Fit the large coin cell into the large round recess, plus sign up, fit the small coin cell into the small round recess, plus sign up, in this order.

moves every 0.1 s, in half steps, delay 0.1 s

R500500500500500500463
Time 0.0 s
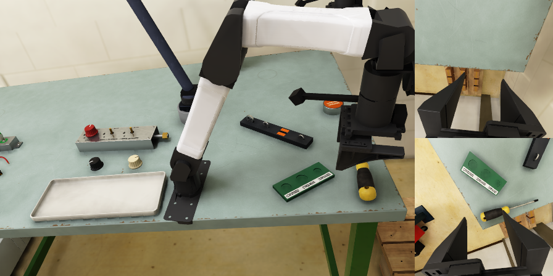C538 R545625380499600501523499597075 L579627523499600499523501597075

R501500506498496496500
R500500515496488491500
R493504535494478485500
R482508560492466482500
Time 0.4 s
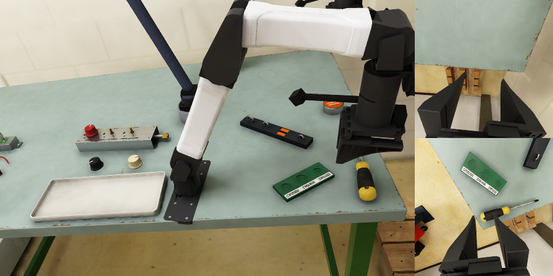C538 R545626381499600501523499597038 L579627523499600499523501597075

R474506583492456477500
R467506597494448475500
R461510603494446475500
R458514605494446476500
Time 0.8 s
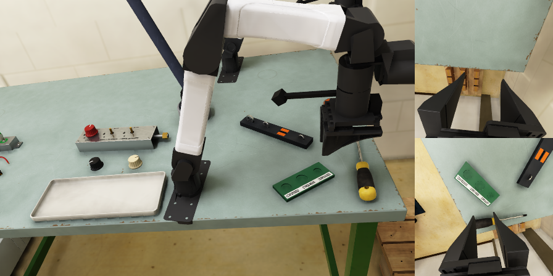C538 R540627392504600500505500600038 L579627523499600499523501597075

R456516606497448477500
R456516606497448477500
R457516608500450478500
R455516608501452478500
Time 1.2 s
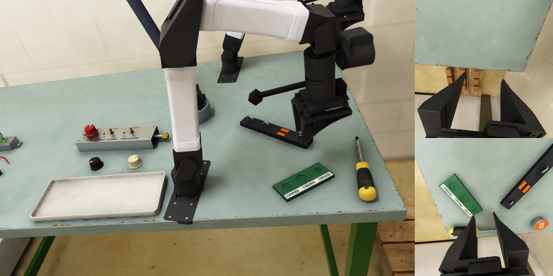C538 R533630408511599501481501598038 L579627523499600499523501597075

R456518610502452480500
R456518610504452479500
R456520610504454479500
R454520613507454480500
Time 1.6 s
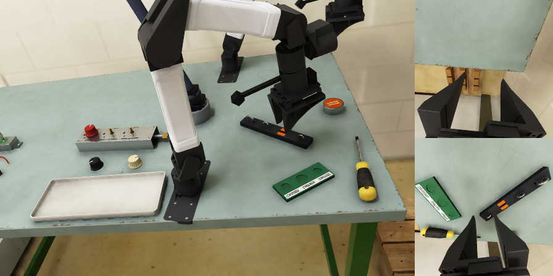C538 R525632423516599506458502591038 L579627523499600499523501597075

R453518614507454480500
R452516612507454482500
R454520602506458484500
R456526590504462490500
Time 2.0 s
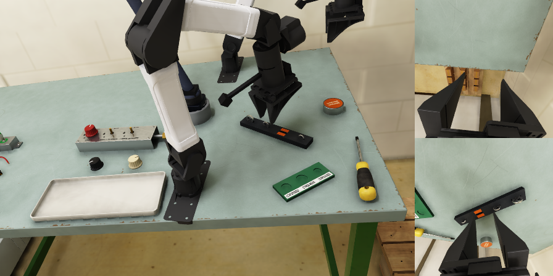C538 R518635439520597512438503578038 L579627523499600499523501597075

R463526572503468492500
R471524556499474494500
R480522539498480496500
R486520523497486497500
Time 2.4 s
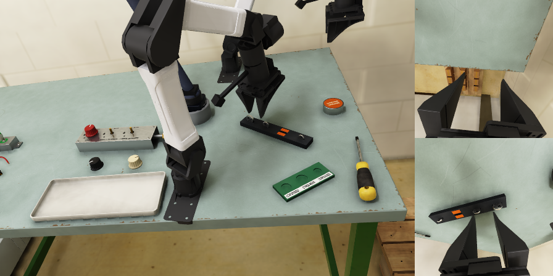C538 R512637449521596518426503567038 L579627523499600499523501597075

R489518511
R494516502496494500500
R497514499
hold
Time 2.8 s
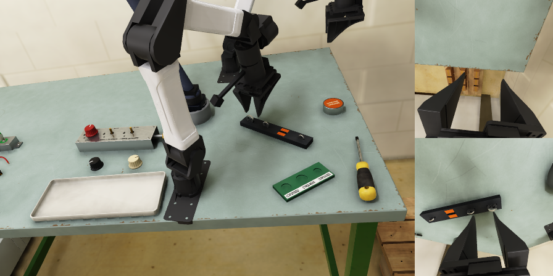C538 R511638452520596519423504564038 L579627523499600499523501597075

R498512496496498500497
R501508502502498495500
R505500511511502489500
R506498519520502481500
R505492526528502473500
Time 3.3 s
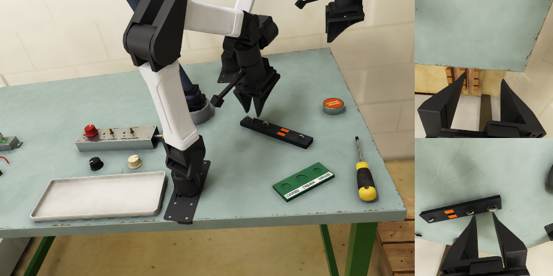C538 R511638452521596519423504564035 L579627523499600499523501597075

R503486532536502467500
R501486534540502466500
R497492529536502467500
R495496524531502471500
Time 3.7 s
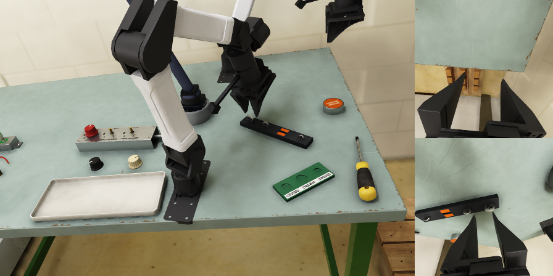C538 R510638454530591529423505563035 L579627523499600499523501597075

R493498518527500476500
R493498514
R495498509516500487500
R495500504
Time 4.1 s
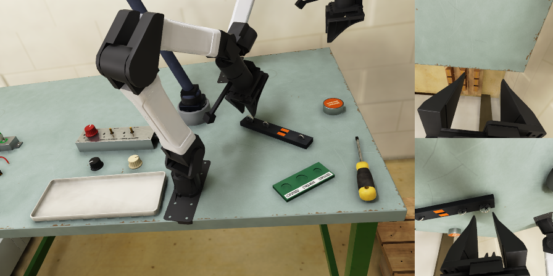C538 R508639455538584539423506563035 L579627523499600499523501597075

R496500502
R497500499505502496500
hold
hold
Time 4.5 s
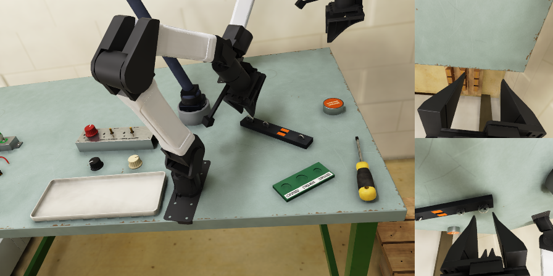C538 R507639456540582542422506563035 L579627523499600499523501597075

R501502502
R503514503501502497500
R509528505500504500500
R509540507498504501500
R509550507494504502500
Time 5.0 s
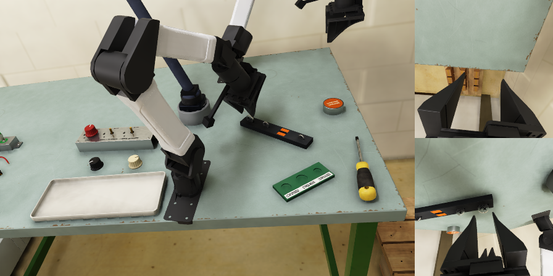C538 R507639456540581542422506563035 L579627523499600499523501597075

R505548502493504503500
R502540499494504502500
R501526497496504502500
hold
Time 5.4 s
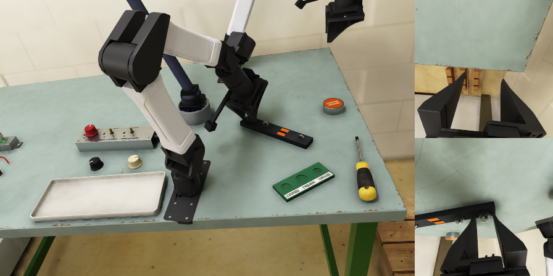C538 R508645456539583540423506563035 L579627523499600499523501597075

hold
hold
hold
R498512496498504501497
R498512496498504501496
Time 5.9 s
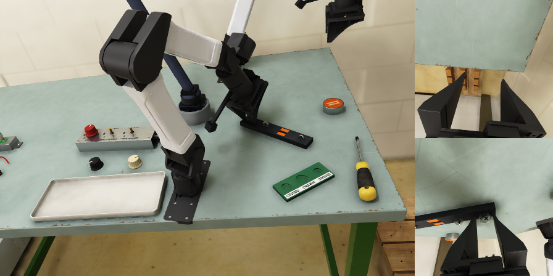C538 R508645457539583540423506563034 L579627523499600499523501597075

hold
R500512496497502499497
hold
R500512496497502499497
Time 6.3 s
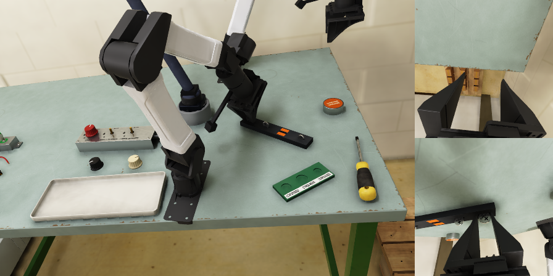C538 R508645457539583540423506563028 L579627523499600499523501597075

hold
R498512496498502501497
hold
hold
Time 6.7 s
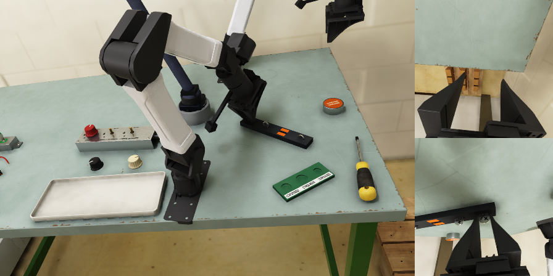C538 R508645457539583540423506563024 L579627523499600499523501597075

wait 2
R497486493496502502500
R495464489496504502500
R498448479493510505500
R502434469490518507500
R511440460488530512500
R515460448483540516500
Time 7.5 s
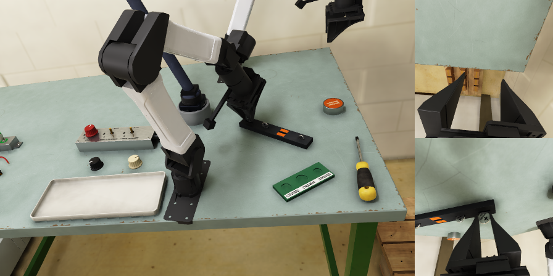C538 R508642455538585538424506564024 L579627523499600499523501597075

R518480436477548523500
R515494428474552526500
R515502428475552528500
R514500431478552529500
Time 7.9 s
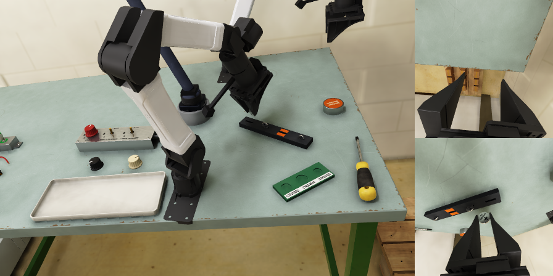C538 R510637450538588528434505575024 L579627523499600499523501597075

R515500437482552529500
R514500442487550530500
R515500444487550531500
R515500444490550533500
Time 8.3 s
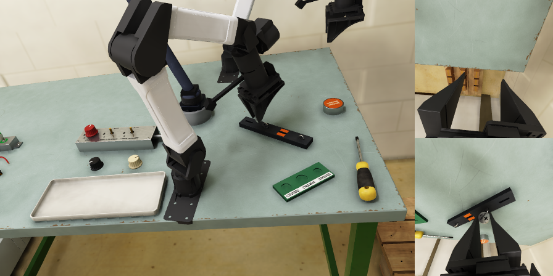C538 R513637442531594513451504587024 L579627523499600499523501597075

R515498444492550532500
R516498445494550533500
R514498446494548533500
R514498446497548534500
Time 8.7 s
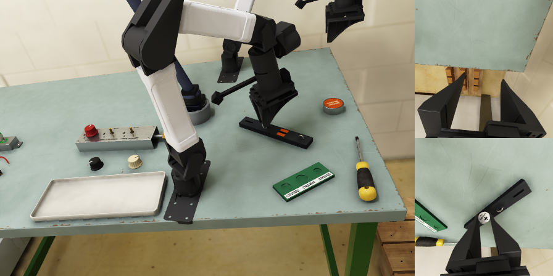C538 R516638434522598503470504595024 L579627523499600499523501597075

R514498446498548536500
R514498446500548535500
R515498448501548534500
R514498451503548533500
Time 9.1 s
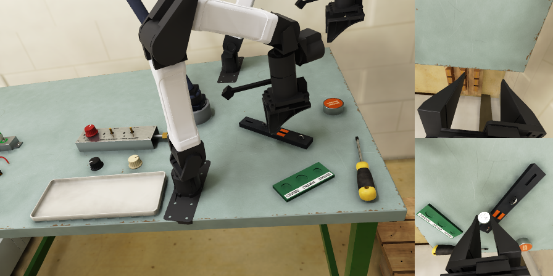C538 R520638426509600498490503599024 L579627523499600499523501597075

R515498453506548534500
R516498452506548534500
R520498450508550534500
R520498450510550533500
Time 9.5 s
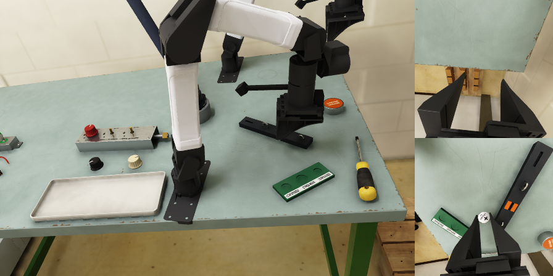C538 R522638419495600498510502599024 L579627523499600499523501597075

R518496451511550532500
R519496453514550533500
R517494454514548533500
R518494455516548532500
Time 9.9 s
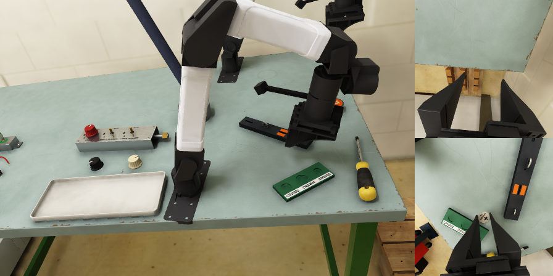C538 R526639410483599504531502595024 L579627523499600499523501597075

R518494455518548532500
R518494455520550531500
R518494455521550530500
R519496457523550529500
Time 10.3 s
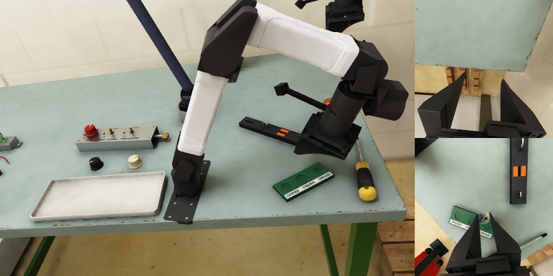C538 R530639403474596514549501587024 L579627523499600499523501597075

R522498456524550527500
R524502455525550522500
R523506458525550518500
R520508459523550514500
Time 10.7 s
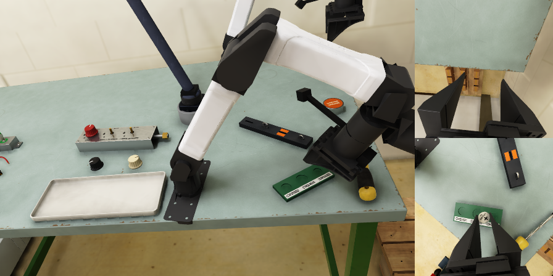C538 R533640395469591527566500575024 L579627523499600499523501597075

R514512466523546514500
R508518473521538513500
R497530488517528514500
R487540501514518513500
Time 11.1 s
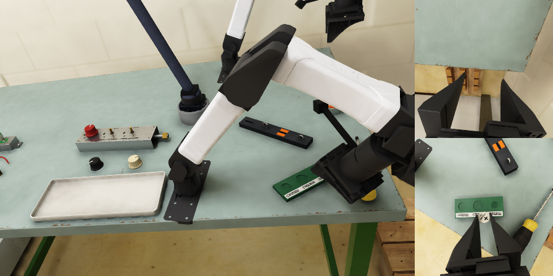C538 R535641388472587540580498560024 L579627523499600499523501597075

R487528514510510509500
R487514521505504502500
hold
R501502513500502496500
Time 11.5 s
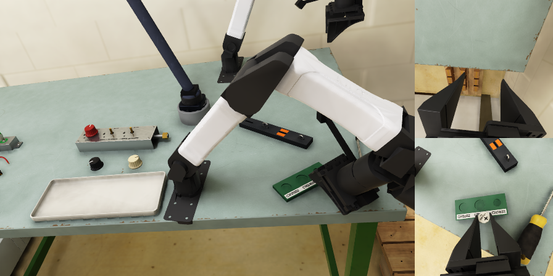C538 R533644388470584546583499556024 L579627523499600499523501597075

hold
hold
R506504515496502491500
R503514523494502485500
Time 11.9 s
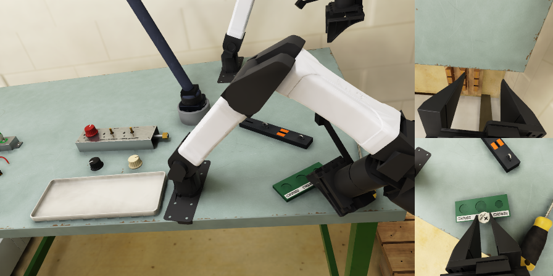C538 R532646389470583546583499556024 L579627523499600499523501597075

R495518530493502483500
R488518533493502483500
R488510529494500485500
R490504524
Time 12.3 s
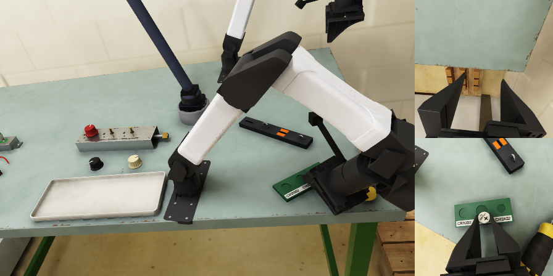C538 R530648392471585545582499557024 L579627523499600499523501597075

R496498517498502490500
R502496510499502492500
hold
hold
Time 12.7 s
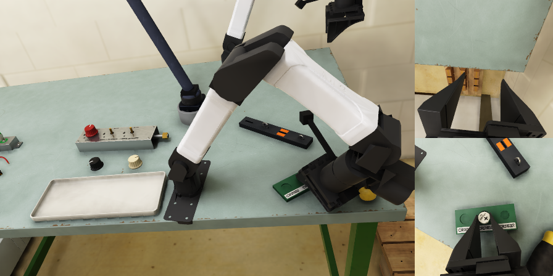C538 R527649394472586543582498557024 L579627523499600499523501597075

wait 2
R498506512503502501500
R493516514503500507500
R491518515504500509500
R491518515
hold
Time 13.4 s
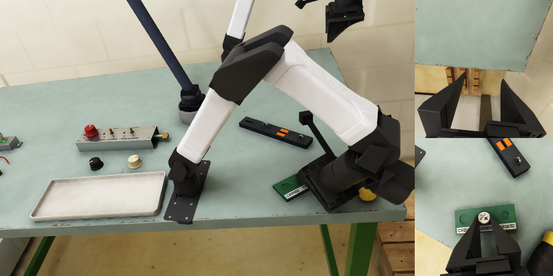C538 R527649394472586543582498557024 L579627523499600499523501597075

R492516512
hold
hold
hold
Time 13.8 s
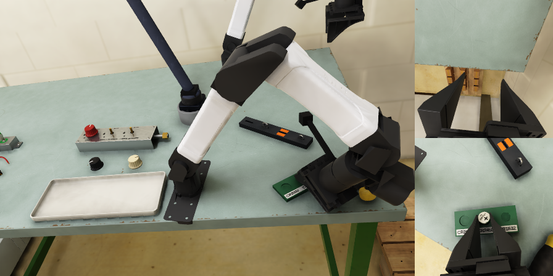C538 R527650395471585543582499558024 L579627523499600499523501597075

hold
hold
R497510508502502506505
hold
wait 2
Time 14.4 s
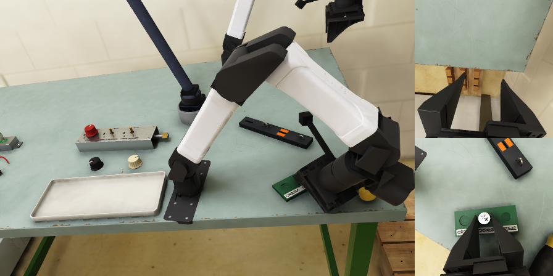C538 R527650395471585543582499558029 L579627523499600499523501597075

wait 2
R499478503501500502500
R499450498499494498500
R502436499494482496500
R504432500486468493497
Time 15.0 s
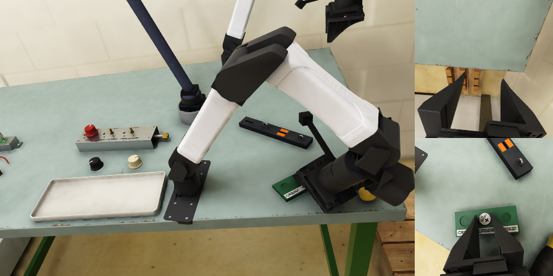C538 R526649395470585544582499558029 L579627523499600499523501597075

R511436506480454484500
R510448513477444482500
R508462518477442482500
R510472518479442481500
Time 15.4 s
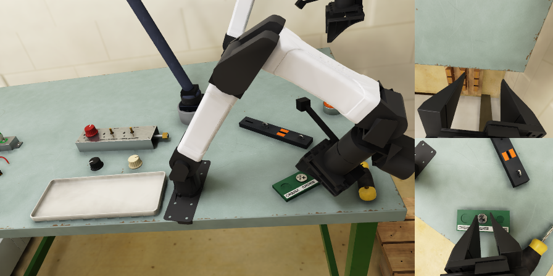C538 R528643397468589533571499570026 L579627523499600499523501597075

R518480516479442476500
R528484514479442472500
R533484516481442467500
R536486517483442466500
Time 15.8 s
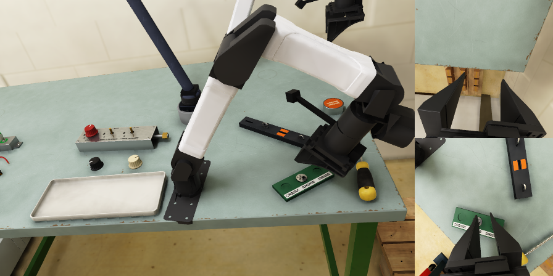C538 R529641401467592519553502585026 L579627523499600499523501597075

R528490519486442467500
R519492518488444472500
R515494520488444472500
R513494521489442474500
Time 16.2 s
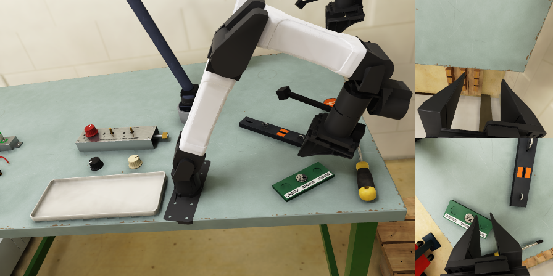C538 R532640405474596507532501595026 L579627523499600499523501597075

R509494522492442475500
R514492522493442473500
R516492523495442472500
R518490523496442471500
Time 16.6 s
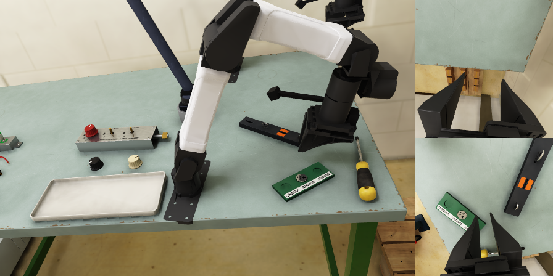C538 R533640409482598499509503600026 L579627523499600499523501597075

R517490525496442471500
R517490525498440470500
R518490527498440470500
R518490527501440471500
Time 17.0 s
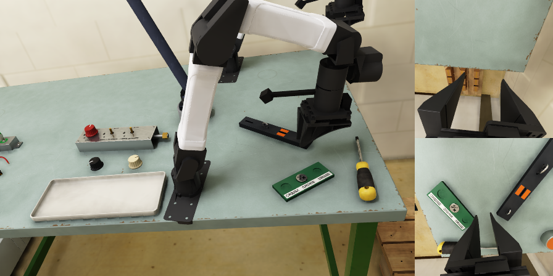C538 R534639413493600495486504599026 L579627523499600499523501597075

R518492527503440471500
R519494529505440472500
R519496533508440473500
R518496538511440474500
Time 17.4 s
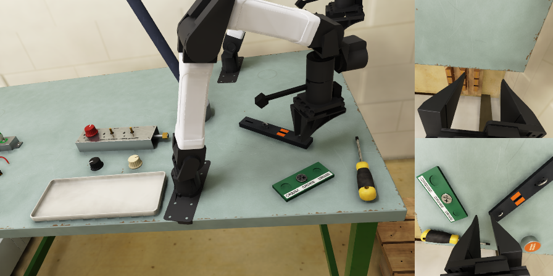C538 R535639417504600496463505593026 L579627523499600499523501597075

R520496542513438475500
R518496542515438474500
R515498541516440476500
R515500539518442475500
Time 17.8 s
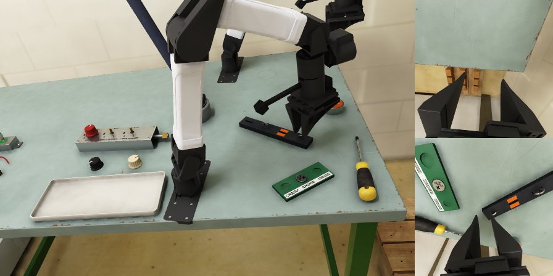C538 R536639421513599502443506582026 L579627523499600499523501597075

R513502536517446478500
R512504534516452480500
R511508530513460484500
R508512525511468489500
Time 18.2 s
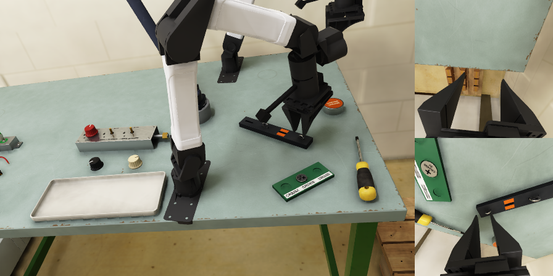C538 R537640425519598510428507569026 L579627523499600499523501597075

R501522517507478495500
R496528510503486503500
R492526508502492504500
hold
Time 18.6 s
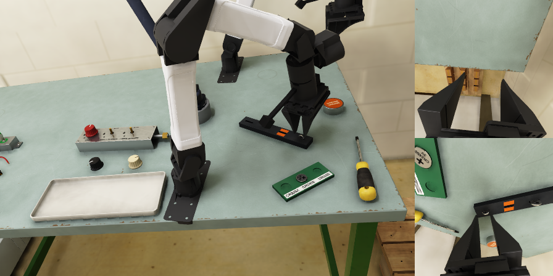C538 R537642426520597514423507563026 L579627523499600499523501597075

R493520505
hold
R493518505
R499522509501494502500
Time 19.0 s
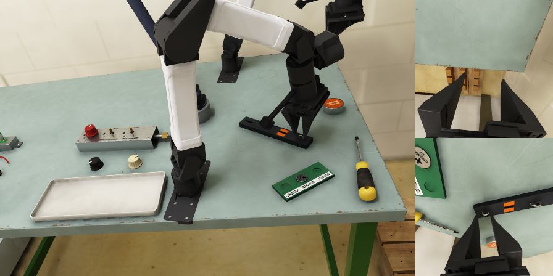C538 R537643426520597514422507563026 L579627523499600499523501597075

R505528513503492501500
R504536516503490501500
R501542517503488501500
R495542513502490504500
R489536511
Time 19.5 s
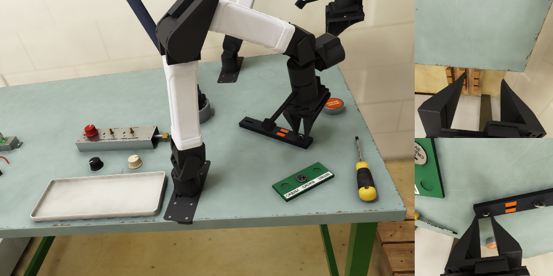C538 R538645427521597515422507562026 L579627523499600499523501597075

R491528508500492504500
hold
hold
hold
